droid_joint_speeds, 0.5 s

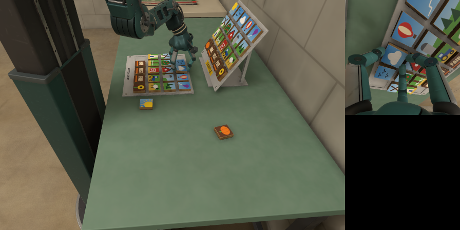R joints -80 10 77 -31 -76 -112, 182 343 850, -12 -9 -99, -95 -27 14, 42, tips 0 -52 154, 15 9 151, -16 9 152. Torso joints 835. Base. Camera 338 -499 1378, -14 71 -69, 98 21 1

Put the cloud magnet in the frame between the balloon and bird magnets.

[0.00, 0.00, 0.01, 0.00, 0.00, 0.00, 0.69, 0.000, -0.030, 0.000, 0.000, 0.000, 0.000, 0.000, 0.000, 0.000, 0.000, 0.000, 0.000, 0.000]
